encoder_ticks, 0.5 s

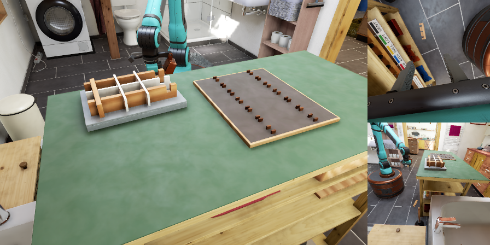R joints 8 6 119 0 55 -112, 638 -79 721, 0 0 -100, -97 -25 0, 59. Base. Camera 1592 115 1253, -79 -4 -62, -5 100 0
2137,2116,3405,2049,2671,769,59,0,0,2048

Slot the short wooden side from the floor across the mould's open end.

2139,2225,3488,2052,2477,727,59,0,0,2048
